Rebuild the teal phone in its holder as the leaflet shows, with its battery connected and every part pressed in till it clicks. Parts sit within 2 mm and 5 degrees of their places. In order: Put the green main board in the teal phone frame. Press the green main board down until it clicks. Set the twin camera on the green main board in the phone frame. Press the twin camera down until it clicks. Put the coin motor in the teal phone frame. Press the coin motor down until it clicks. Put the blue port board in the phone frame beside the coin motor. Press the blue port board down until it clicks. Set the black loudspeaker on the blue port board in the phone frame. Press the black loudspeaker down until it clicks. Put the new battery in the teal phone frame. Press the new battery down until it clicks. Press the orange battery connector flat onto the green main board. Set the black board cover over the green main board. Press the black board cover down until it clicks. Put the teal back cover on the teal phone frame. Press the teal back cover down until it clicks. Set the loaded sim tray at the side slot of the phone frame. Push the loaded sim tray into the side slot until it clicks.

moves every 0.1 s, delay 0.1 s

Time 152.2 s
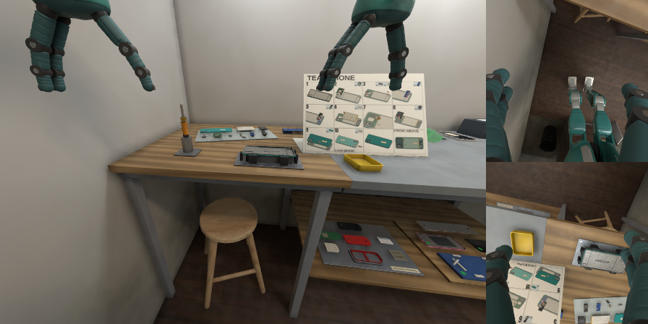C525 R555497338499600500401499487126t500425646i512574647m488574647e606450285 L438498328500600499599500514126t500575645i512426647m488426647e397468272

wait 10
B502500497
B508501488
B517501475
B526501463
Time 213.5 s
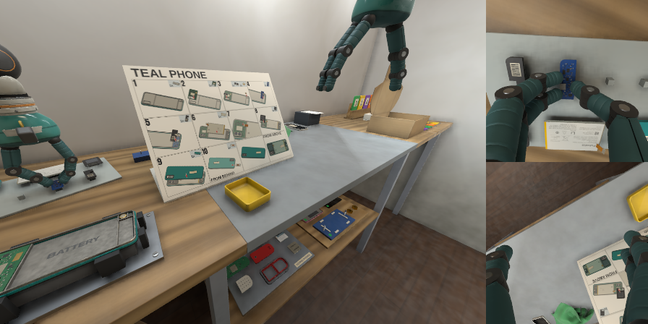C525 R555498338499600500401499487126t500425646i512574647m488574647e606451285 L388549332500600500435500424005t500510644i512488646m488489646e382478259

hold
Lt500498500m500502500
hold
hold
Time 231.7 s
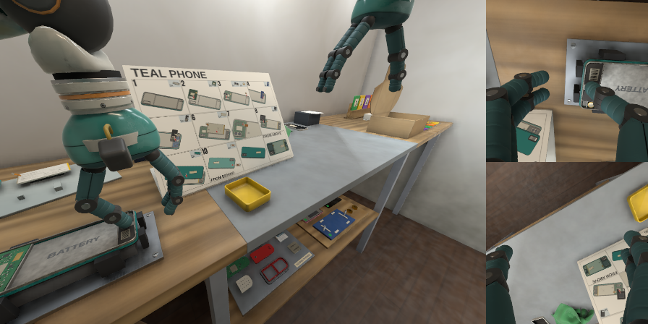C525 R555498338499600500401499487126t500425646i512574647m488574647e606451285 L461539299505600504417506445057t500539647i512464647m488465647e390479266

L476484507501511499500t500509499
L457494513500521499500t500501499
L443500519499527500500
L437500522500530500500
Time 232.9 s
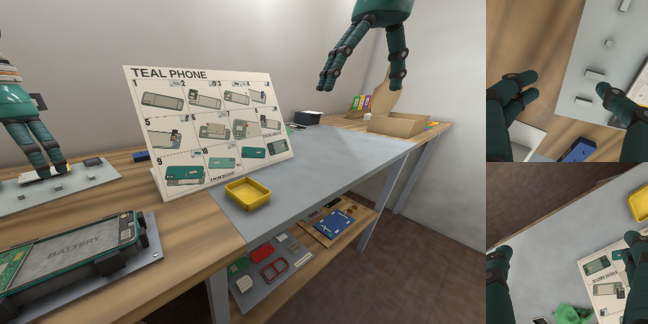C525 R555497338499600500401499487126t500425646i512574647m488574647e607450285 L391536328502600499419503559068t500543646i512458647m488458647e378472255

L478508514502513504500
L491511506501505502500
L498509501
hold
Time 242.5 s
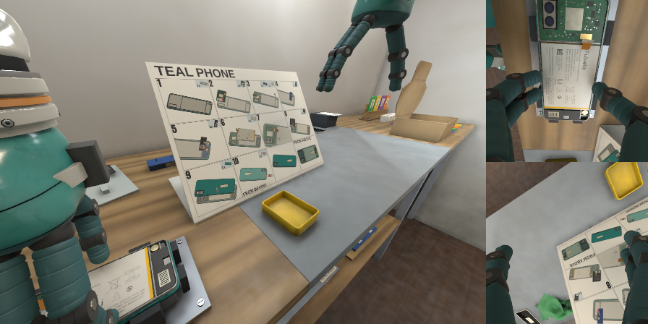C525 R555498338499600500401499487126t500425646i512574647m488574647e606451285 L463542274500600500445500583055t500537645i512465646m488464646e389481264

L499498500t500498500i500502500m500502500
L500498500499499499500t500496500i500505500m500505500
L499499501t500496500
L499500501499500499500t500496500i500505500m500505500
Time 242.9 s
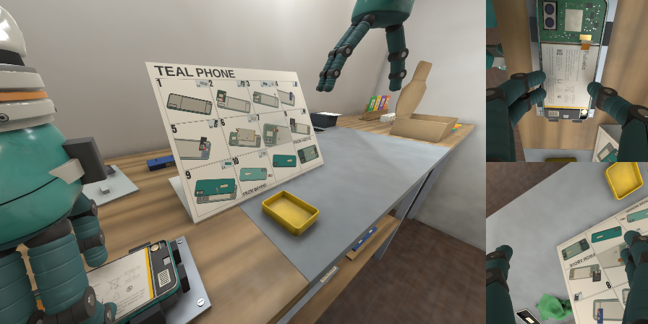C525 R555498338499600500401499487126t500425646i512574647m488574647e606451285 L462541274501600499444501583043t500531645i512470646m488470646e388481264

L499500501499500499500t500493499i500505499m500505499
L499501500499500499500t500499500i500501500m500501500
L500504500t500493498i500506499m500506499
L500506500t500502501i500499501m500499501
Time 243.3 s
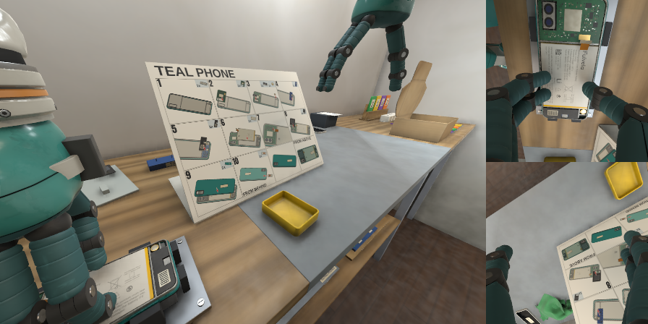C525 R555498338499600500401499487126t500425646i512574647m488574647e606451285 L462541274502600498444503583036t500527645i512474646m488474646e387481263

L500507500
L500506500
L500507500
L500508500t500504501m500499500
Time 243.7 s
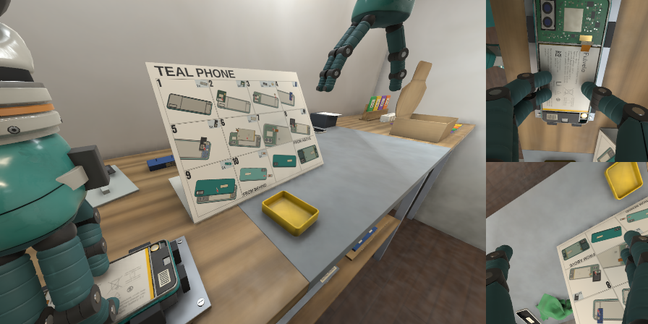C525 R555498338499600501401499487126t500425646i512574647m488574647e606451285 L462543274502600498444502583034t500525645i512474647m488474647e387482263

L500509500
L500509500499500500500t500505501i500498500
Lt500505502
Lt500506502
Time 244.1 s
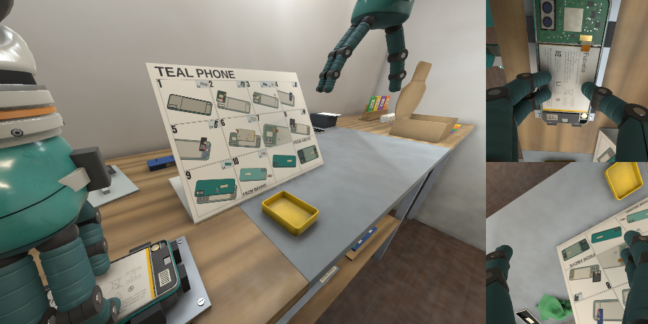C525 R555498338499600500401499487126t500425646i512574647m488574647e606451285 L462544274501600498444502583035t500526644i512474646m488474646e388482263

L500508500i500497501
L500505500t500507503m500498501
L500501500
L499496500t500507503i500497501
L499493500t500508502
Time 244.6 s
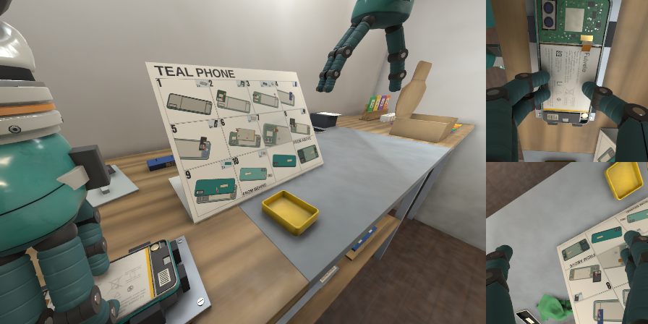C525 R555498338499600500401499487126t500425646i512574647m488574647e606451285 L462542274501600498444503583042t500531647i512471647m488472647e388482263

L498491498t500503500i500501500
L496491495t500498499i500501500
L491494490499500499500
L486498485498500499500t500497499
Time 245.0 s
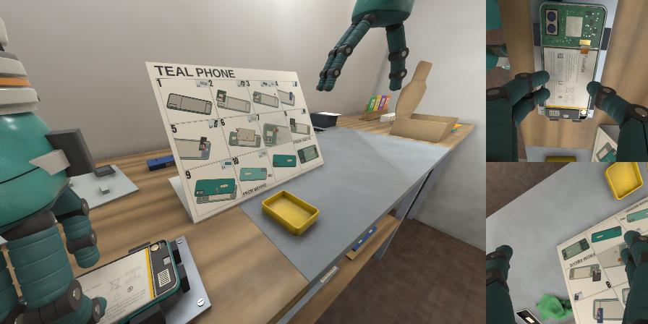C525 R555498338499600500401499487126t500425646i512574647m488574647e606450285 L459539271502600497444504583042t500531646i512472647m488472647e385479261

L484500482498500499500t500498499
L485501482498500499500
L489504487
L493506492
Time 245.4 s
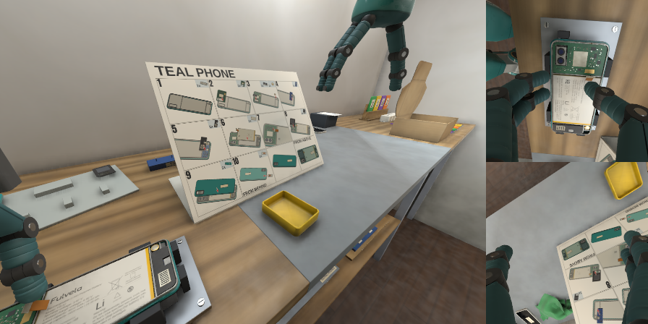C525 R555498338499600501401499487126t500425646i512574647m488574647e606450285 L454540265504600495444506583040t500529645i512472647m488472647e379478254

L497508496
L499509499
L500508501
L501507501
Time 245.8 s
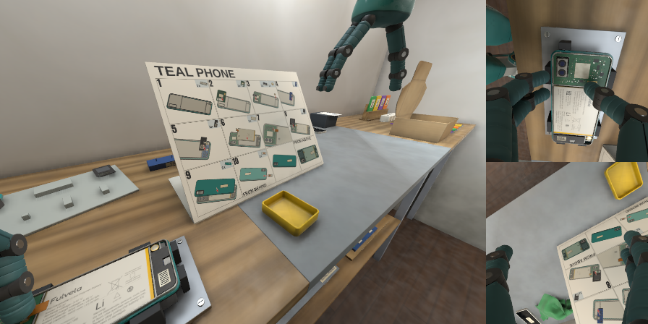C525 R555498338499600501401499487126t500425646i512574647m488574647e606451285 L453543264503600495444506583039t500528645i512472647m488472647e378480253

L501505500
hold
hold
Lt500502502
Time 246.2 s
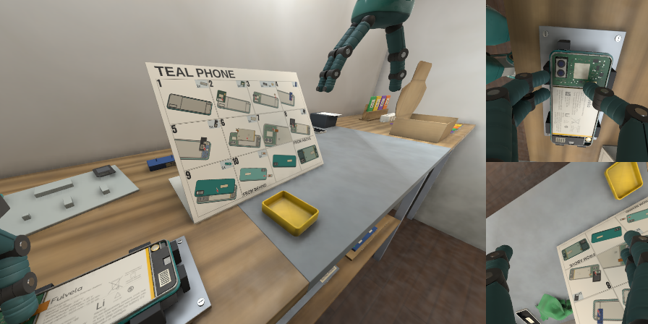C525 R555498338499600500401499487126t500425646i512574647m488574647e606451285 L453543264503600496444505583039t500528644i512472647m488472647e378480253

hold
L500499499t500503502
L500494500
L499485502
L496480507499498499500t500500499
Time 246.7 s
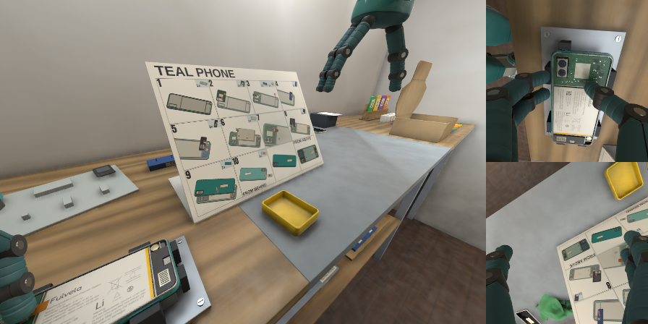C525 R555498338499600500401499487126t500425646i512574647m488574647e606450285 L453541264503600495444506583041t500530646i512472647m488472647e378478253

L488486520500488500500t500499499
L480495535500477500500
L473499546500470500500
L469500552501467501500
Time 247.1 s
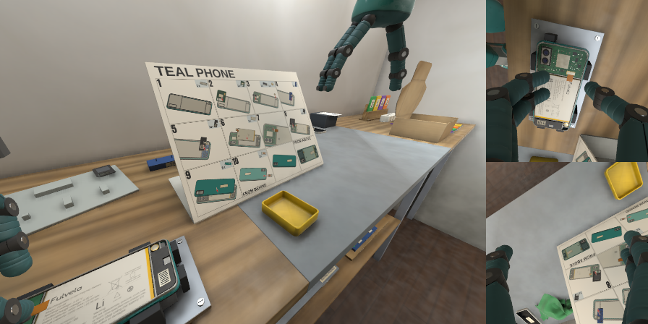C525 R555498338499600500401499487126t500425646i512574647m488574647e606450285 L445536278505600496422506563040t500529645i512472647m488472647e374473249

L468500553501467501500
L468500554501467501500
L468500554501466502500e505497508
L468500554501466502500
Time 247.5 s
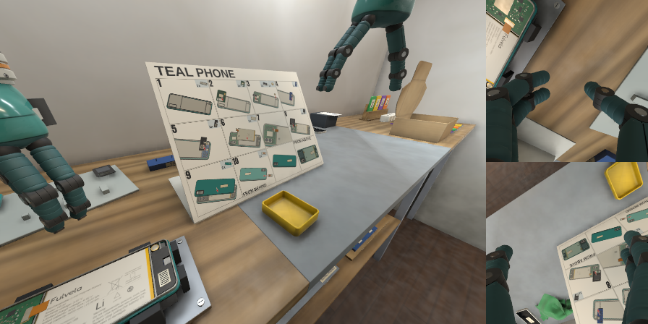C525 R555498338499600500401499487126t500425646i512574647m488574647e606451285 L433536298504600498403505524040t500529645i512472647m488472647e375472250

L468499555501466502500
L468500554501467501500
L469500555501467501500
L469500554500467502500
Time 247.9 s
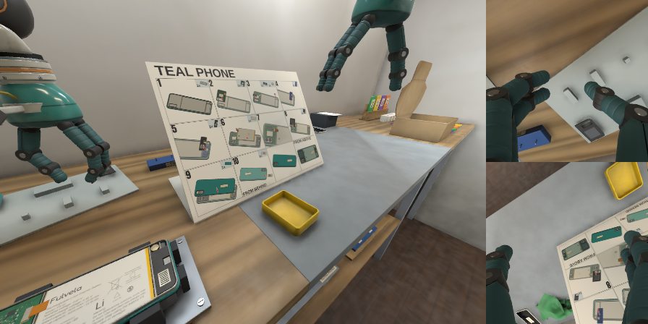C525 R555498338499600500401499487126t500425646i512574647m488574647e606450285 L419536322503600500404503473040t500529645i512472647m488472647e381474258

L472499550500469502500
L474500545500472502500
L478503539501477501500
L484508530501482501500
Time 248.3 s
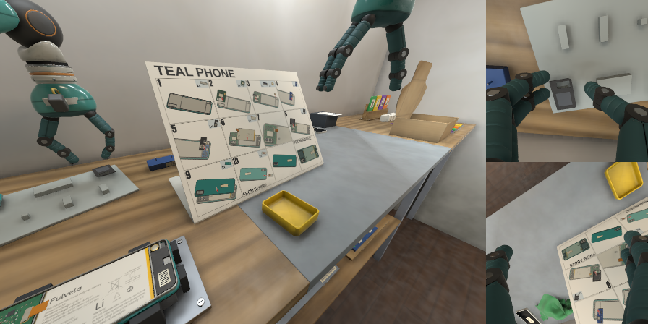C525 R555498338499600500401499487126t500425646i512574647m488574647e606450285 L406536342501600500425500434040t500529645i512472647m488472647e395475270

L490511519500489501500
L496513508500495501500
L499510502501499501500
L500506500
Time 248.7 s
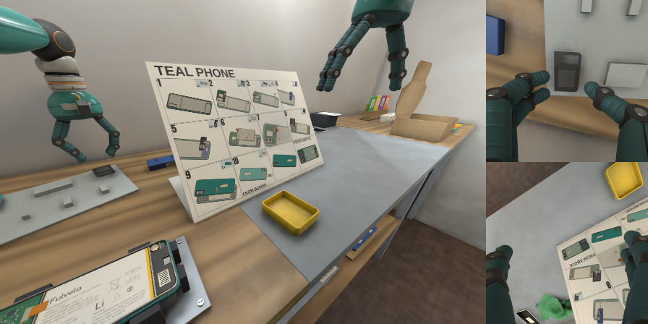C525 R555498338499600500401499487126t500425646i512574647m488574647e606450285 L402541349500600500435500424040t500529645i512472647m488472647e401477274

hold
hold
hold
hold
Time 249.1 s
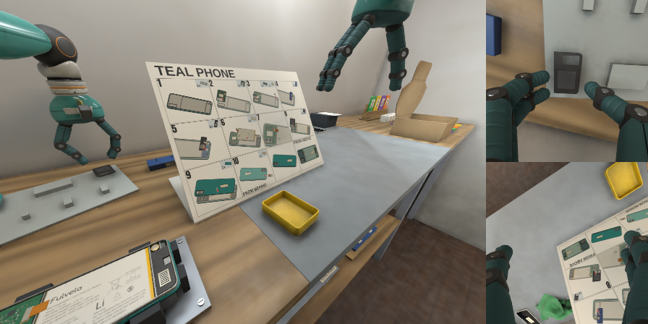C525 R555498338499600500401499487126t500425646i512574647m488574647e606450285 L403541349500600500435500424040t500529645i512472647m488472647e401477274

L500502500
L500505500
L500510500
L500513500
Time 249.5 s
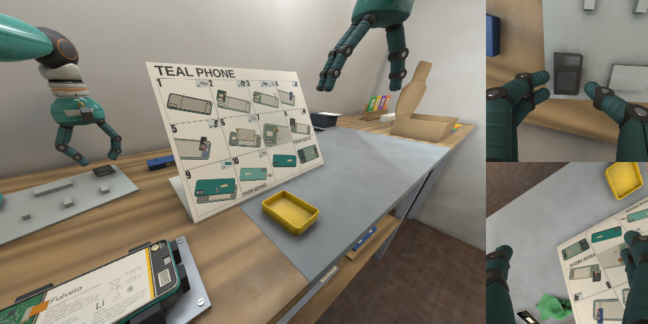C525 R555498338499600500401499487126t500425646i512574647m488574647e606450285 L402544349500600500435500424040t500529645i512472647m488472647e402478274

L500513500
L500511500
L500508500
L500505500
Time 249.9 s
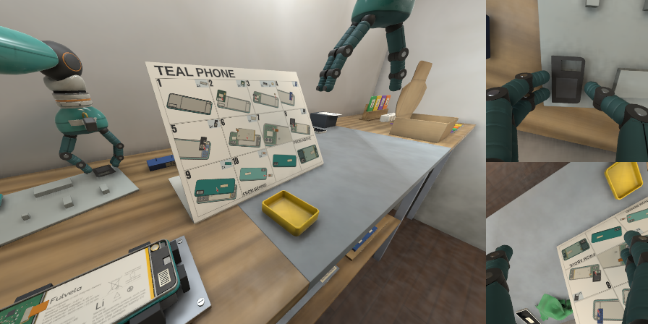C525 R555498338499600500401499487126t500425646i512574647m488574647e606450285 L402548349500600500435500424040t500529645i512472647m488472647e403481275

L500503500
hold
hold
Lt500496500i500505500m500505500
Lt500488500i500512500m500512500
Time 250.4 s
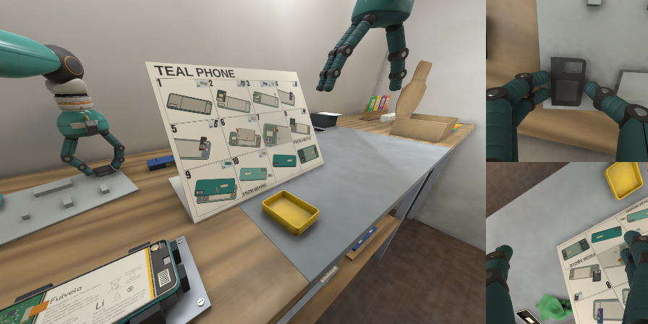C525 R555498338499600500401499487126t500425646i512574647m488574647e606450285 L402549349500600500435500424040t500529645i512472647m488472647e403481275

Lt500497499i500503499m500503499
Lt500500499i500501500m500502500
Lt500497499i500504499m500504499
Lt500493499i500506499m500506499
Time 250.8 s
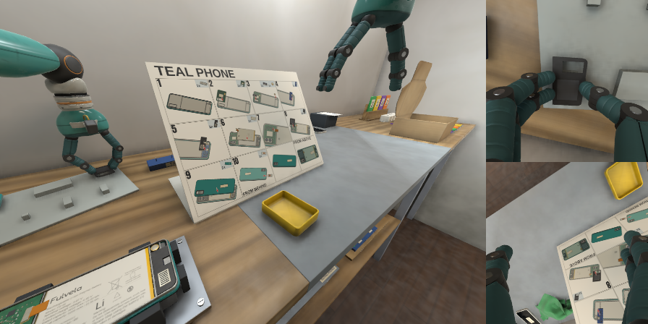C525 R555498338499600500401499487126t500425646i512574647m488574647e606451285 L402549349500600500435500424029t500524645i512478647m488478647e403481275

Li500506499
hold
hold
hold
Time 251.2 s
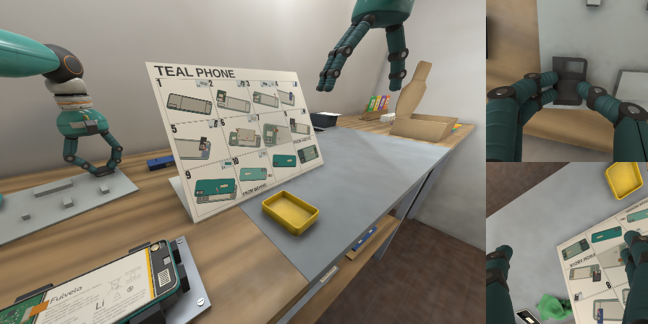C525 R555498338499600500401499487126t500425646i512574647m488574647e606450285 L402549349500600500435500424022t500520645i512481646m488481646e403481275

L500500500
L500499500
L500498500
L500497501
L500494501
L500492500
L500486500
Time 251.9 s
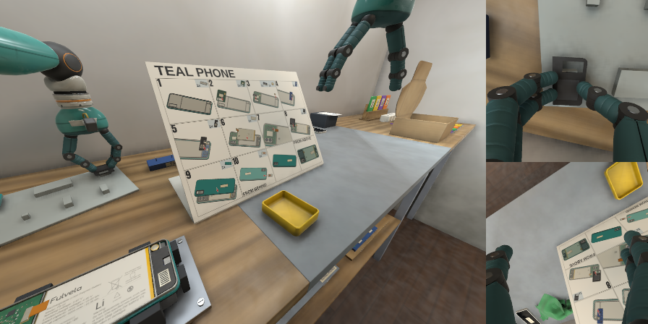C525 R555498338499600500401499487126t500425646i512574647m488574647e606450285 L402547349500600500435500424022t500520645i512481646m488481646e402480275

L501481498e493487498
L504477490e481486491
L506478479e470489482
L510487466e463494474
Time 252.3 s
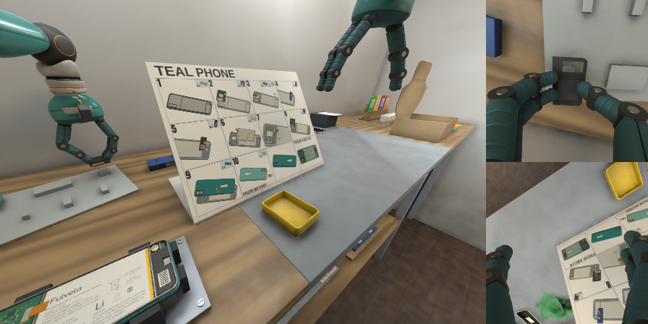C525 R555498338499600500401499487126t500425646i512574647m488574647e606451285 L404538346500600501435500424022t500520645i512481646m488481646e395475270

L513495457
L514500457
L512501462
L509501473
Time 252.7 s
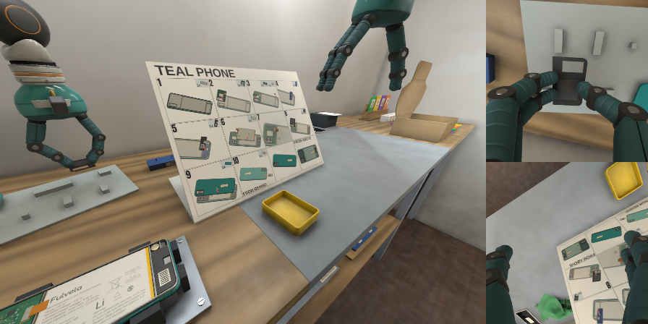C525 R555497338499600500401499487126t500425646i512574647m488574647e607450285 L409536329499600501435500424022t500520645i512481646m488481646e381474258

L506501484
L503500493
hold
hold
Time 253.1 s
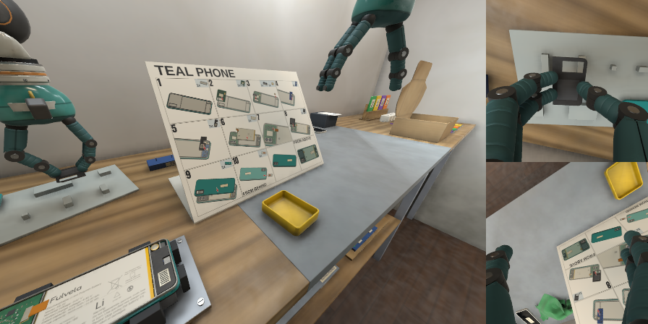C525 R555497338499600500401499487126t500425646i512574647m488574647e606450285 L411536323500600500435500424022t500520645i512481646m488481646e379473255

hold
B499498500
B496492500
B492484500
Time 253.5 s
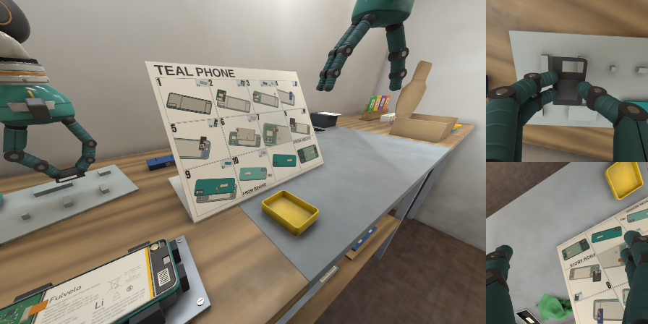C525 R555497338500600500401500487126t500425646i512574647m488574647e606450285 L411536323500600500435500424022t500520645i512481646m488481646e379473255

B489476500
B487471500
B486470500
B487472500
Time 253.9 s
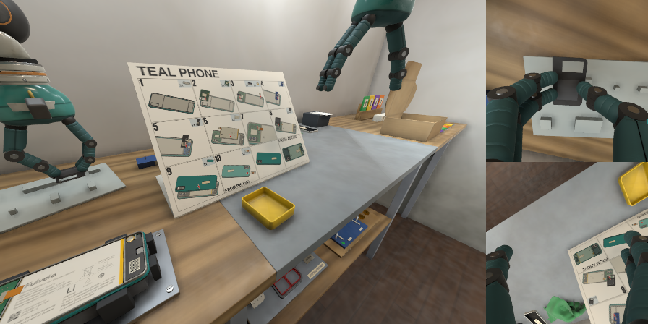C525 R555498338499600500401499487126t500425646i512574647m488574647e606450285 L411536323500600500435500424022t500520645i512481646m488481646e378473255

B489477500
B492484500
B497493500
hold
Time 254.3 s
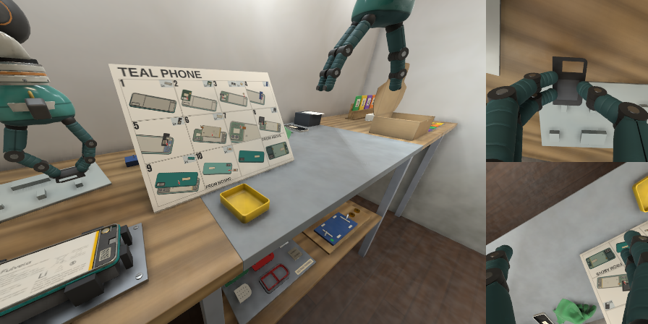C525 R555497338499600501401499487126t500425646i512574647m488574647e606451285 L411536323500600500435500424022t500520645i512481646m488481646e378474256

hold
hold
hold
hold
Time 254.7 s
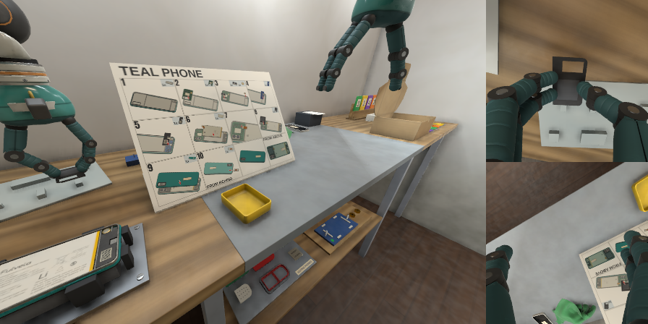C525 R555497338499600500401499487126t500425646i512574647m488574647e606450285 L411536323500600500435500424022t500520645i512481646m488481646e379473255

hold
hold
L502500494500501500500
L505500485500502500500
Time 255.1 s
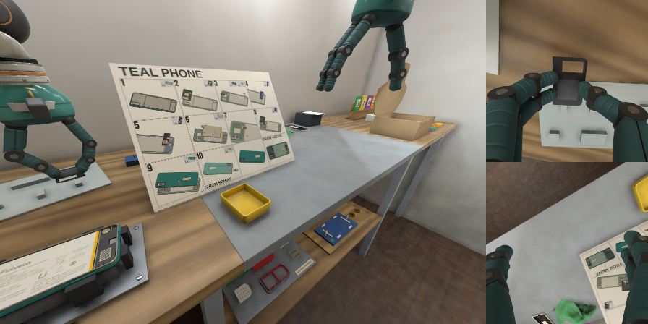C525 R555497338499600500401499487126t500425646i512574647m488574647e606450285 L412536321500600500434500425022t500520645i512481646m488481646e378473255

L509500472500504500500
L512500460500506500500
L514500452500508500500
L516500449499508500500
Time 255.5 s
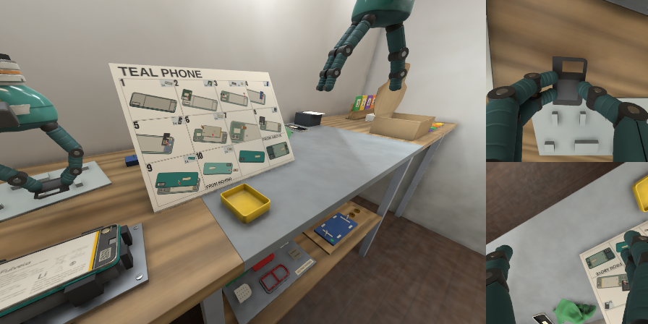C525 R555497338499600500401499487126t500425646i512574647m488574647e607450285 L416536306500600501428500430022t500520645i512481646m488481646e372472246

L517500447499508500500
L516500447499508499500
L516500448499508499500e490488478
L516501451499508500500
